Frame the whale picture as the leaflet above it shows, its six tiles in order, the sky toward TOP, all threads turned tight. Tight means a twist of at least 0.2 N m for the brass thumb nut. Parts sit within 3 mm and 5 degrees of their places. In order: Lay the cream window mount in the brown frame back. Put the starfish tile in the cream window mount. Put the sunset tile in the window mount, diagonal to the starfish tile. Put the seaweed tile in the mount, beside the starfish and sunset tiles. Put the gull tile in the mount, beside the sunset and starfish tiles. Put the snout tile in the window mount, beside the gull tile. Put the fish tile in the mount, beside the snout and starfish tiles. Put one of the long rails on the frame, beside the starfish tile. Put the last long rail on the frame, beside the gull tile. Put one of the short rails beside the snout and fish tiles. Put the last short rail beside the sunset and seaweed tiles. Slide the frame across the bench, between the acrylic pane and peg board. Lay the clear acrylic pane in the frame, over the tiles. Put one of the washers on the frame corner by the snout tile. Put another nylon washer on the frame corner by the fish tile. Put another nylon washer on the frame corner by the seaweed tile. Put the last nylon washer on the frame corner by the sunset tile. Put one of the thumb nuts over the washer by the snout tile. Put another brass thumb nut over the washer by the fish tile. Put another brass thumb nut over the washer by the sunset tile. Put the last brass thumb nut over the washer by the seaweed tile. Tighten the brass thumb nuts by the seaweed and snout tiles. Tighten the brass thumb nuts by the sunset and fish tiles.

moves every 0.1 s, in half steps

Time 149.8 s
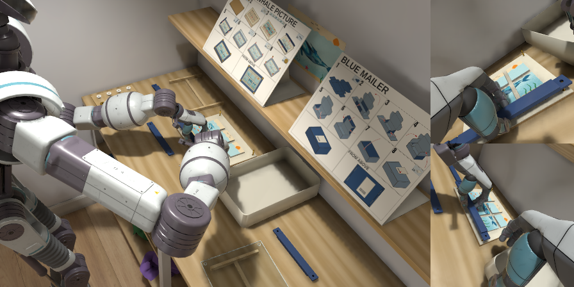C543 R516804541499600500541501591077t522509653i534607655m509606655e493716407 L496823595502600501412502452021t521464653i534423654m509423654e362802594

L498508500
hold
hold
hold
L498504500
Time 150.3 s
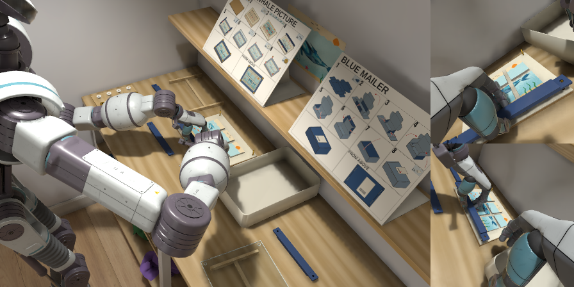C543 R516804541499600500541501591077t522509653i534607655m509606655e493716407 L495824595502600501412502452021t521464653i534423654m509423654e361802594

L498510500
L496514499
L496514499
L498514500
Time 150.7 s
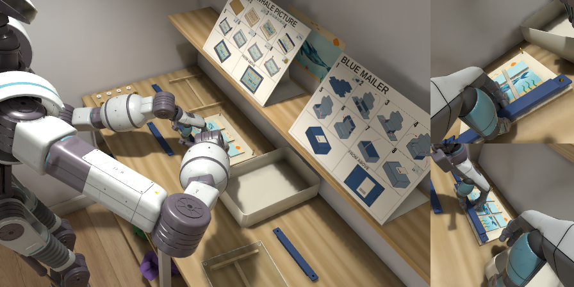C543 R516804541499600500541501591077t522509653i534607655m509606655e493716407 L495826595502600501412503452021t521464653i534423655m509423654e360802593

L498512500t500487497i499507498m500506498
Lt500496499i500502499m500502499
Lt500501500i500499500m500500499
hold
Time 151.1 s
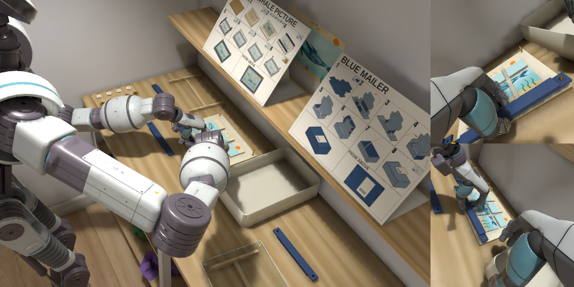C543 R516804541499600500541501591077t522509653i534607655m509606655e493716407 L495828595502600501412503452023t521464653i534421655m509421655e360803593

Lt500501500m500500499
Lt500501500i500499500m500499500
Lt500503500i500498500m500497500
Lt500505500i500496500m500496500
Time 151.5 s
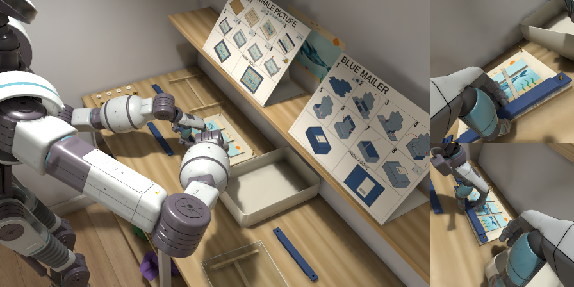C543 R516804541499600500541501591077t522509653i534607655m509606655e493716407 L495828595502600501412502452026t521466653i534419655m509419654e360803593

Lt500503500
hold
hold
L500494498
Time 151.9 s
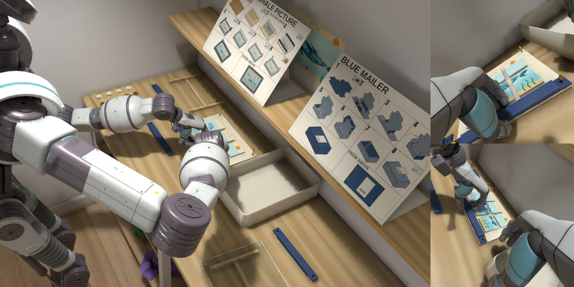C543 R516804541499600500541501591077t522509653i534607655m509606655e493716407 L495828595502600501412502452032t521469653i534416655m509416654e360803593

L498484498
L498468498
L498456500
L498454500
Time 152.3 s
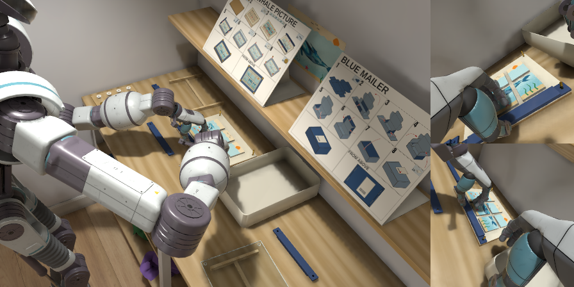C543 R516804541499600500541501591077t522509653i534607655m509606655e493716407 L494820594503600501412503452032t521469653i534416655m509416654e361802594

L498464500e510494510
L500480498e507496509
hold
hold
hold
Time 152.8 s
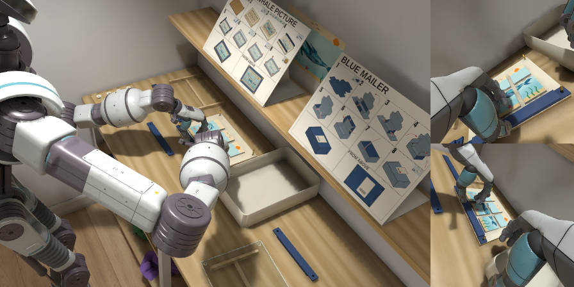C543 R516804541499600500541501591077t522509653i534607655m509606655e493716407 L494817594502600501412503452032t521469653i534416655m509416654e362801595

L493494517i500498500m500498500
L483490538500498500500t500502500i500497500m500497500
L470484568m500497500
L460482592
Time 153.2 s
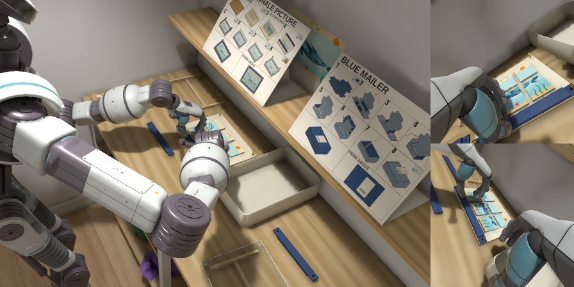C543 R516804541499600500541501591077t522509653i534607655m509606655e493716407 L491815602502600501413503452036t521470653i534414655m509414654e359800599

L452484611
L449488619
L447494621500498502500e444474563
L447502621
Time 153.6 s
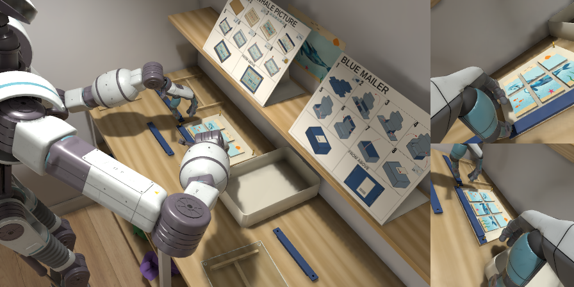C543 R516804541499600500541501591077t522509653i534607655m509606655e493716407 L482812623502600501413502451037t521471653i534413655m509413654e348796612

L447512619
L447520619502498500500
L449526617502498500500
L450534615
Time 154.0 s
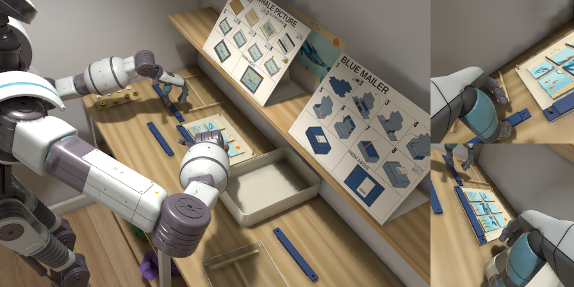C543 R516804541499600500541501591077t522509653i534607655m509606655e493716407 L470816652501600501413502450037t521471653i534413655m509413654e337791621

L453538609
L459540598502498500500
L469534574
L480522547
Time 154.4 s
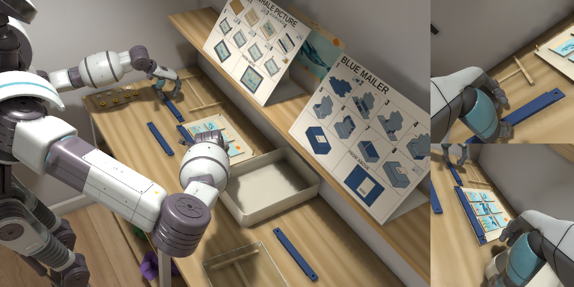C543 R516804541499600500541501591077t522509653i534607655m509606655e493716407 L461824672501600501414501450037t521471653i534413655m509413654e329787627

L490510523
hold
hold
hold
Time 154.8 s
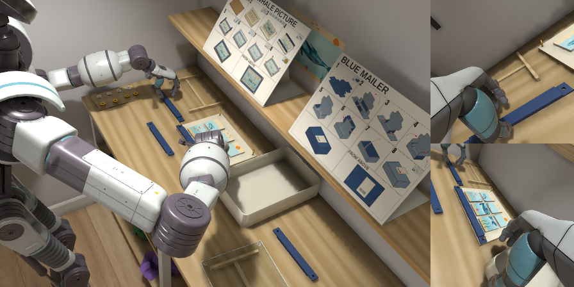C543 R516804541499600500541501591077t522509653i534607655m509606655e493716407 L459825675501600502414502450037t521471653i534413655m509413654e328786627

L500512498498500502500
L498524498
L498532498
L500534498
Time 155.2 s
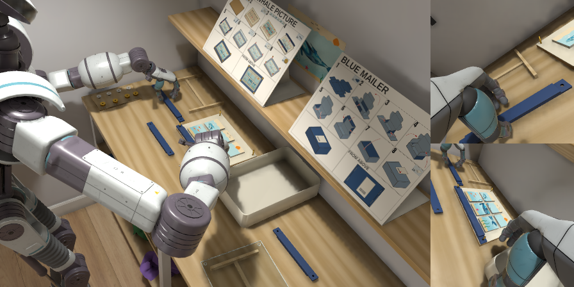C543 R516804541499600500541501591077t522509653i534607655m509606655e493716407 L459829675500600501414500450037t521471653i534413655m509413654e329787626

L500528500
L500520500
hold
hold
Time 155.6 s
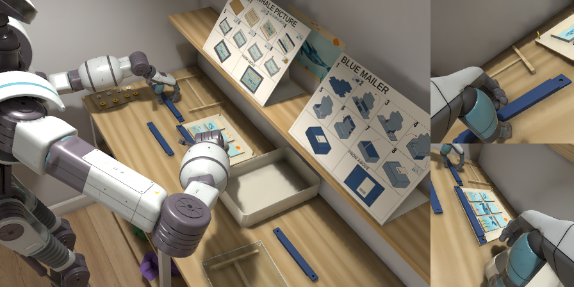C543 R516804541499600500541501591077t522509653i534607655m509606655e493716407 L459834675500600501414501450037t521471653i534413655m509413654e329788625

Lt501501500
L500502500t501496500i500504500m500503500
Lt501493500i500508500m500507500
Lt501489500i500511500m500510500
Lt500489500i500506500m500510500
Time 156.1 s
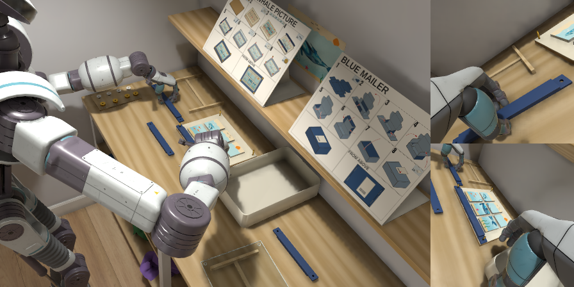C543 R516804541499600500541501591077t522509653i534607655m509606655e493716407 L459834674500600501414500450024t521465653i534421655m509421655e329788625

Lt500496500i499506500m500505500
Lt500497499i499503499m500501499
Lt501490497i499507498m500503498
Lt502483495i499509497m500506497
Lt502481495m499507497
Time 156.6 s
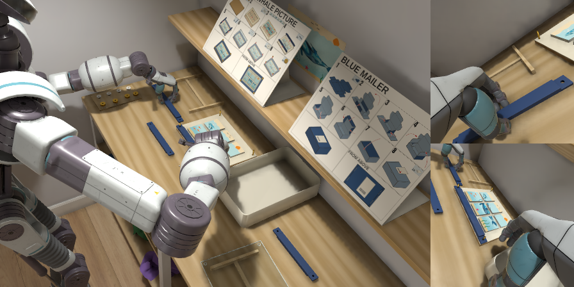C543 R516804541499600500541501591077t522509653i534607655m509606655e493716407 L459834674500600501414500450022t521464653i534423655m509422654e329788625

Lt502481495i498510497m499508497
hold
hold
L500496502
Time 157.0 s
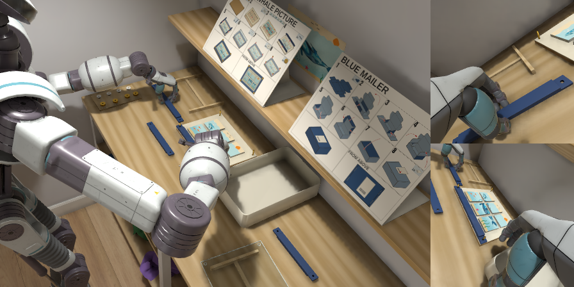C543 R516804541499600500541501591077t522509653i534607655m509606655e493716407 L459834674500600501414500450021t521464653i534423655m509422654e329788625

L500490502
L500478500
L500468500
L500468500
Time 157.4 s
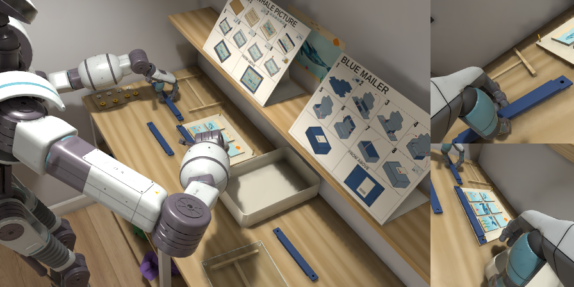C543 R516804541499600500541501591077t522509653i534607655m509606655e493716407 L459830675500600501414501450021t521464653i533423655m509422654e328787626

L500476500
L500488500
hold
L500500500
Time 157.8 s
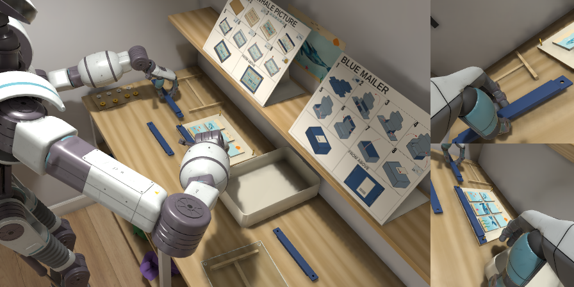C543 R516804541499600500541501591077t522509653i534607655m509606655e493716407 L459826675500600501414501450021t521464653i533423655m509422654e328786627

hold
L502500498
L512498492
L523496484
L543490473
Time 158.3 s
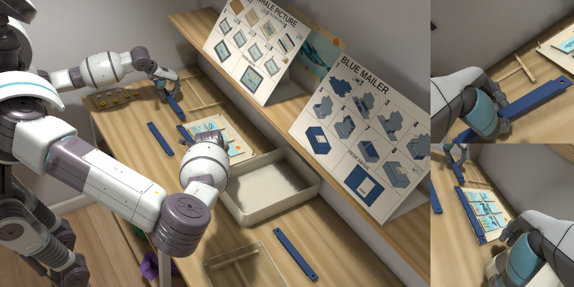C543 R516804541500600500541501591077t522509653i534607655m509606655e493716407 L463826672500600501414501450021t521464653i533423655m509422654e331787627

L559484464
L580480451
L591482443
L600486436500500498500
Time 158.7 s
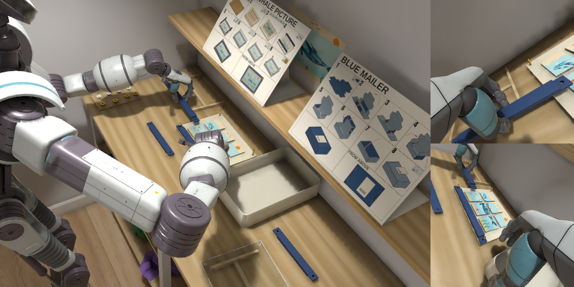C543 R516804541499600499541501591077t522509653i534607655m509606655e493716407 L480822662500600501414501450021t521464653i533423655m509422654e345789624

L602490437
L603494435500502498500
L605494435
L602494437
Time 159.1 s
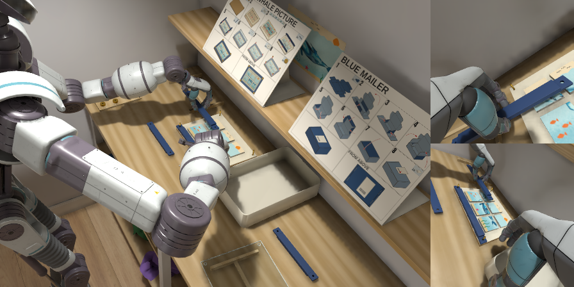C543 R516804541499600499541501591077t522509653i534607655m509606655e493716407 L502821648501600500413501450021t521464653i533423655m509422654e366789617

L602490437
L602488437
L602488437
L601490434e585460488
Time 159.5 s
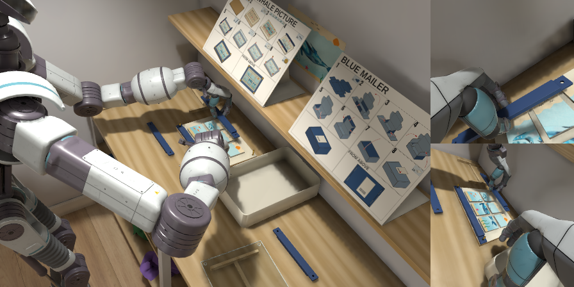C543 R516804541499600499541501591077t522509653i534607655m509606655e493716407 L521819636501600501413501450021t521464653i533423655m509422654e386786608

L598494436e576440519
L586498450e569446510
L568506459e560466484
L548506468e545484475
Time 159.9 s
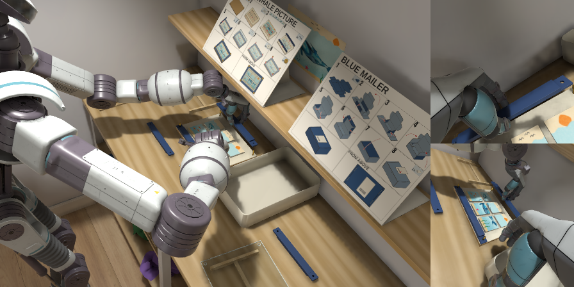C543 R516804541499600499541501591077t522509653i534607655m509606655e493716407 L541819623501600501413501450021t521464653i533423655m509422654e402775608

L532500479
L516500489
hold
hold
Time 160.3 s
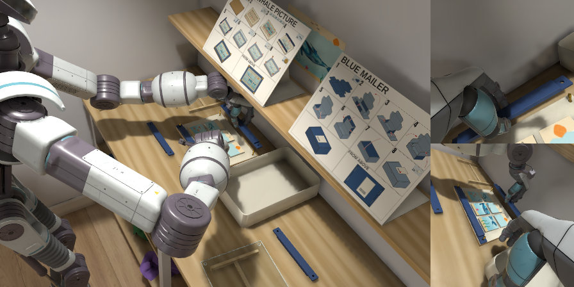C543 R516804541499600500541501591077t522509653i534607655m509606655e493716407 L544819621501600501413502450021t521464653i533423655m509422654e406774606

hold
L492504497
L487508494498502500500
L481512493
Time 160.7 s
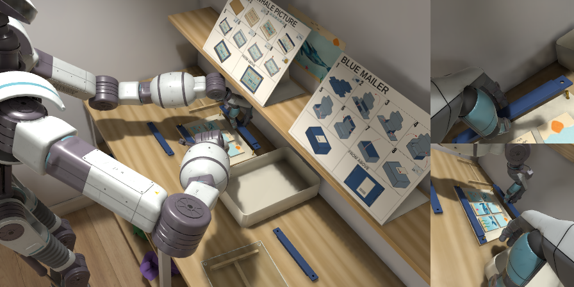C543 R516804541499600500541501591077t522509653i534607655m509606655e493716407 L543820621502600501413502451021t521464653i533423655m509422654e404775606

L479512492
L485512493
L494510497
L500508500500500502500
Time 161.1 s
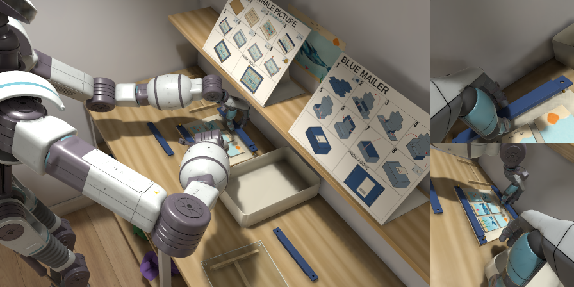C543 R516804541499600500541501591077t522509653i534607655m509606655e493716407 L540822620502600500413502451021t521464653i533423655m509422654e401777606

L500508500
L502504500
L502502500
L500500502
L498500502
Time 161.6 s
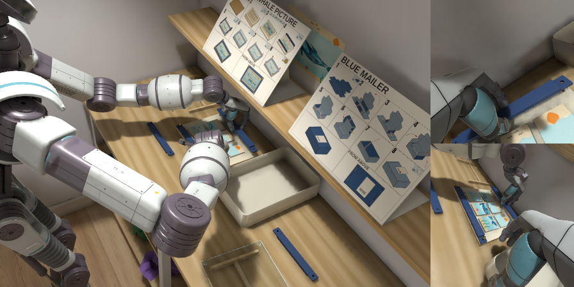C543 R516804541499600500541501591077t522509653i534607655m509606655e493716407 L540823620501600500413501451021t521464653i533423655m509422654e402777605

L496500499
L496500497
L500502498
L502502498
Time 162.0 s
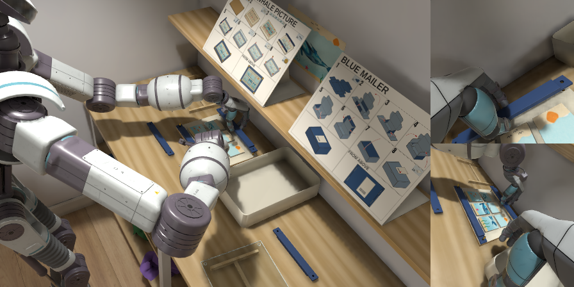C543 R516804541499600500541501591077t522509653i534607655m509606655e493716407 L540823619501600500413501451021t521464653i533423655m509422654e401777605

L504500501
hold
L500504502
L498508500
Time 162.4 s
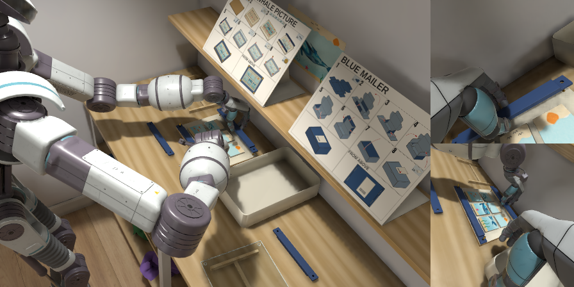C543 R516804541499600500541501591077t522509653i534607655m509606655e493716407 L540824619501600500413501451021t521464653i533423655m509422654e402777605

L498506500
L498502500
hold
hold
L502504500
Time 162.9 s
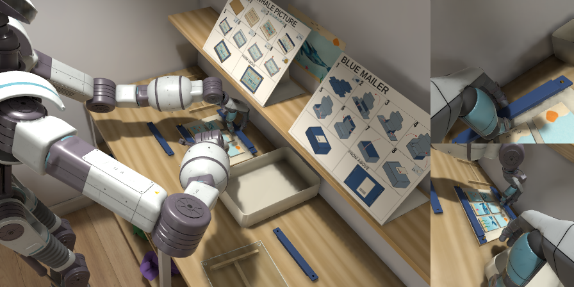C543 R516804541499600500541501591077t522509653i534607655m509606655e493716407 L540825619501600500413501451021t521464653i533423655m509422654e401778605

L502508500
L502514500
L502516502
L502514502t501482495i499510497
